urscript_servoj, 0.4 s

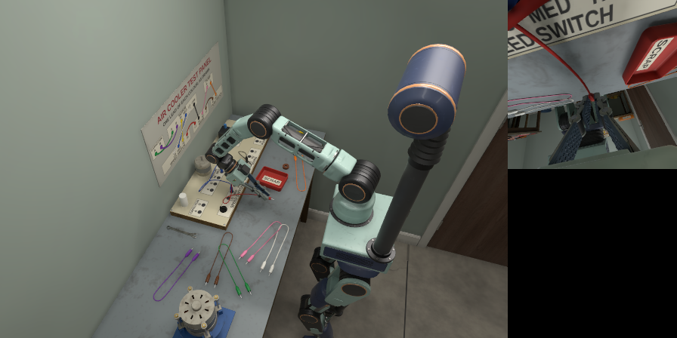R joints 12 68 -1 76 -8 86 -8, 385 -123 67, -76 1 -65, -1 -100 -1, 11. Torso joints 428. Base. Camera 89 813 1245, 24 -65 -72, -95 -32 -2
servoj([0.2051, 1.1789, -0.0239, 1.3246, -0.1364, 1.4929, -0.1471])
rq_move(235)
set_torso([0.428])
set_base([0.000, 0.000, 0.0000])

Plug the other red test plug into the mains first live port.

servoj([0.2642, 0.9561, -0.0213, 1.4773, -0.0852, 1.3242, -0.1379])
rq_move(255)
